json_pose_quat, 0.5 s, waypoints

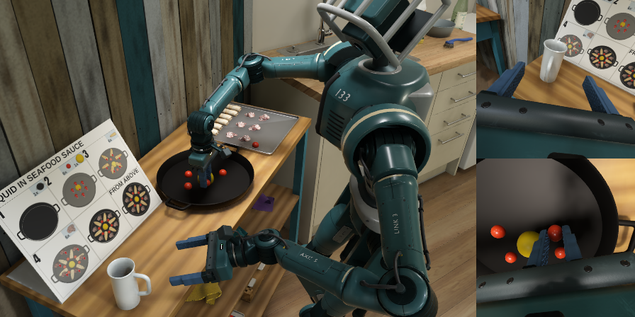R 480 -71 53, -2 0 -100, 31 95 -1, 23. L 496 339 135, 97 2 -25, 2 -100 1, 94. Base. Camera 334 1002 871, 3 -83 -56, -100 -4 -1
{"right": {"position": [0.480, -0.071, 0.053], "rotation": [0.009, -0.159, -0.987, 0.002], "gripper": 0.023}, "left": {"position": [0.496, 0.339, 0.135], "rotation": [0.001, -0.791, -0.011, -0.612], "gripper": 0.094}, "base": [0.000, 0.000, 0.000]}

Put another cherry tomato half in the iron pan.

{"right": {"position": [0.483, -0.070, 0.017], "rotation": [0.002, -0.158, -0.987, 0.001], "gripper": 0.038}, "left": {"position": [0.495, 0.339, 0.135], "rotation": [0.001, -0.791, -0.010, -0.612], "gripper": 0.093}}
